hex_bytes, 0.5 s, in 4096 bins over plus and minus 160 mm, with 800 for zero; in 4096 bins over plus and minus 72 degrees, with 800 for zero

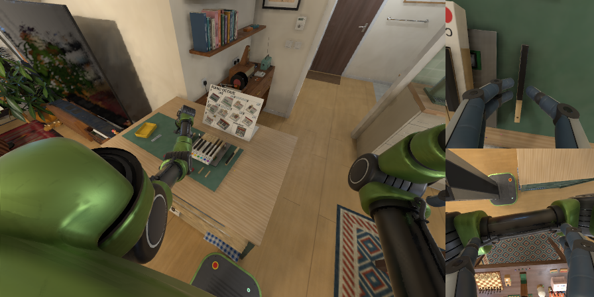R 297 216 21, 0 100 0, 50 0 87, 126, tips 0 -75 146, 12 74 147, -12 74 147. L -252 719 738, 4 100 -2, -88 5 48, 19, tips 0 19 145, 12 -18 147, -12 -18 147. Base. Head 30 48. Camera 1663, 0 75 67, 100 0 0

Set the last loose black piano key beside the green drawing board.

8008008008008008000008008008008008008008008008007C553260A7EE808800D83800800800800800800800800800800800800800800
